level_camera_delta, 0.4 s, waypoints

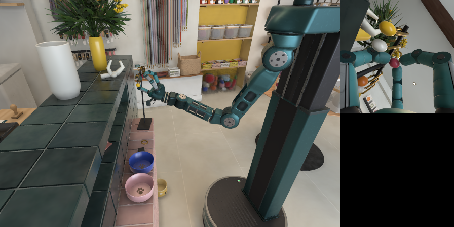R -136 318 909, -57 -82 4, 82 -57 -5, 18, tips 0 -22 136, 13 7 136, -13 7 136. Camera 642, 0 52 86, 100 0 0

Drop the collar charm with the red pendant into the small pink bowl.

R530496491500500500486t500502499i496497498m504497497
